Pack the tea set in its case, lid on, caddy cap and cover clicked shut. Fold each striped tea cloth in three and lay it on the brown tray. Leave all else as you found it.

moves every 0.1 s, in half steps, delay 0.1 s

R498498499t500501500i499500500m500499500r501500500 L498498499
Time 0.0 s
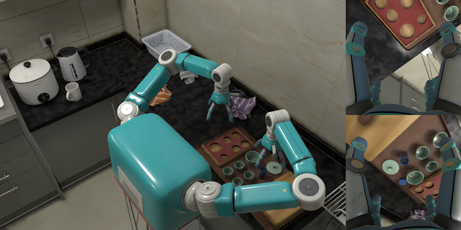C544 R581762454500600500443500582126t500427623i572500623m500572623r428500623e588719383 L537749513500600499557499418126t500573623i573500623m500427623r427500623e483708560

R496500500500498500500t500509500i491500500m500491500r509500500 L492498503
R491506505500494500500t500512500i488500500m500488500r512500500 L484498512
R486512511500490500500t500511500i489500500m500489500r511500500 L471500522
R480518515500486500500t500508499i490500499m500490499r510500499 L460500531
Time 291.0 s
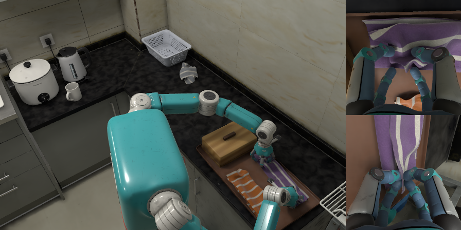C544 R609805430561571536579452461006t500491620i508500619m500510619r491500619e538783351 L585808484504600500596496471040t500526623i527500623m500473623r474500623e523744524

Rt500500501i500500501m500499500r501500500 L491496500
Ri501500501m500500501r500500501 L493496501
Rt500500501i502500501m500501500 L495498502
Ri502500501m500501501r499500501 L496498500
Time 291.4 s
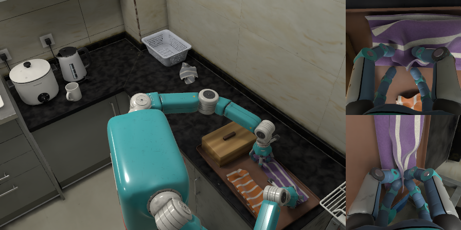C544 R609805430561571536579452461008t500490622i509500620m500510621r490500621e538783351 L584807484504600500596496471040t500527623i527500623m500473624r474500623e523744526

Rm500501501
Rt500499500i501500501m500502501r498500501
Ri501500501
Ri501500501m500501501
hold
R497496497t500499501i502500501m500501501r498500501 L498490499
R494494493t500496501i504500501m500504501r496500501 L498482499
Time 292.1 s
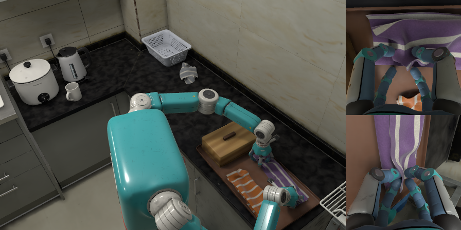C544 R609805430561571536579452461011t500489622i512500622m500513622r488500622e538783351 L583807485504600500596496471040t500527623i527500623m500474624r474500623e523744527

R490492487t500493501i506500501m500505500r494500501 L498474499
R488490484t500496500i503500500m500502500r497500500 L498468499
R488486484t500493500i507500500m500506500r493500500 L496458500501502498500
R487484485 L494450499502504496500
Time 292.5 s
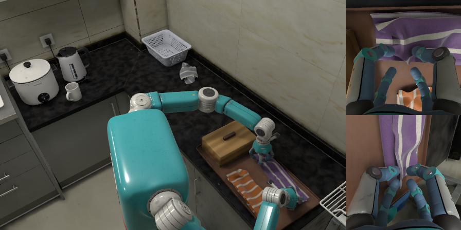C544 R607804427561571536579452461020t500483623i516500623m500516623r484500623e537783349 L583803484504600500596496471040t500527623i527500623m500474624r474500623e523741527

R486480487 L492442499500506496500
R488478488 L491440496501508494500
R488476488 L490438498501510494500
R488476488 L488440497502510495500
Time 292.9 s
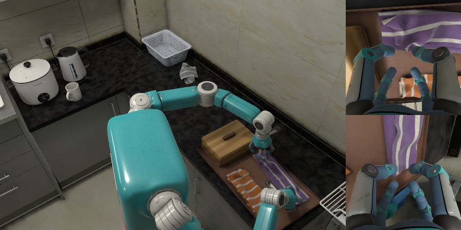C544 R604800425561571536579452461030t500478623i521500623m500521623r478500623e536781346 L582791484508600500594493467040t500527623i527500623m500474624r474500623e522735531

R488476488 L488440497502510495500
R487474490502500501500t500497500i503500500m500503500r497500500 L488442497501510494500
R487464490507502503500 L493458497501508494500
R485454489513502506500m500503500e502484481 L496478498
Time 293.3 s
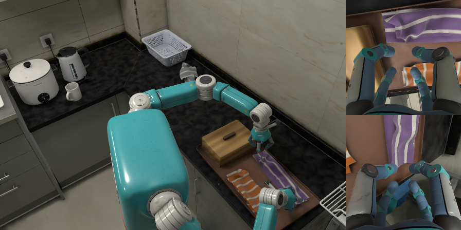C544 R602795422561571536579453460031t500478623i522500623m500522623r478500623e536780343 L580779484513599501591489459040t500527623i527500623m500474624r474500623e522728534

R484446491516502507500 L496490498
R482442492521500507500 L498494499
R482442492519500506500
R484448491516502507500
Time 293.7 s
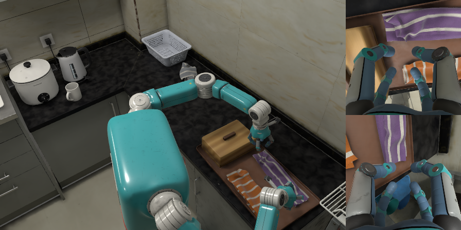C544 R598785421558568544580462454036t500475623i524500623m500524623r475500623e535777339 L580776484514599501590488458040t500527623i527500623m500474624r474500623e521727535

R488454493515502506500
R487462494513500506500
R491470496511500505500
R493478497508500501500
